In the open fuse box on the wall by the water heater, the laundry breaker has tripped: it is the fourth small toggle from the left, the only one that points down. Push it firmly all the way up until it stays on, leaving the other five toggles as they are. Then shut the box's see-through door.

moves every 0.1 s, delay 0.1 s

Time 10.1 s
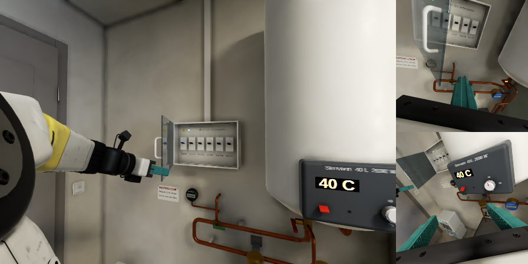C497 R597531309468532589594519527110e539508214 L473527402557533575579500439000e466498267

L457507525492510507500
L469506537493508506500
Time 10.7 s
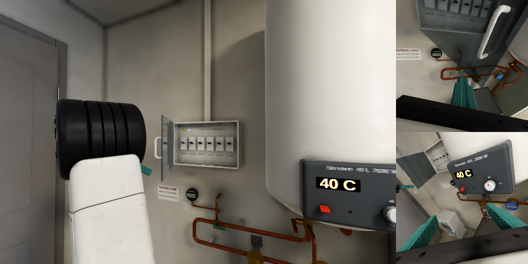C497 R597531309468532589594519527110e539508213 L456531422564549559568500427000e469495311

L500500504
L500499499
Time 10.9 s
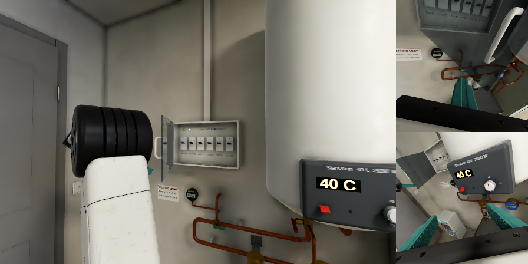C497 R597531308468532589594519527110e539508213 L456531424564550558568500426000e469496317

hold
hold
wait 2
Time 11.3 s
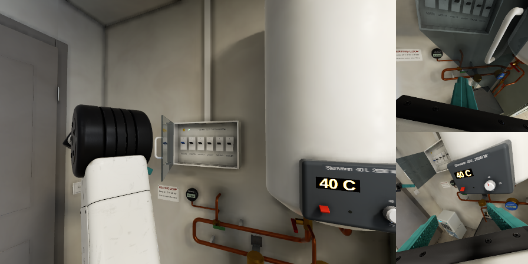C497 R597531309468532589594519527110e539508213 L456531424564550559568500427000e469496317

L501499498
hold
hold
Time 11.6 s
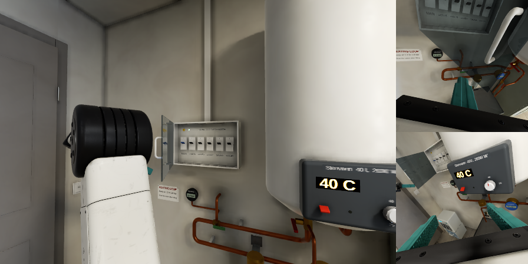C497 R597531309468532589594519527110e539508213 L456531424564550559568500427000e469496317

hold
L508500499
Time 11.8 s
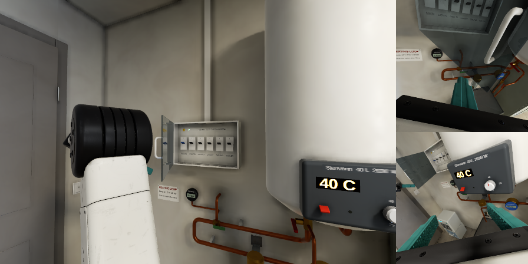C497 R597531309468532589594519527110e539508213 L456531424564550559568500427000e469496317

L516500499
L520499499
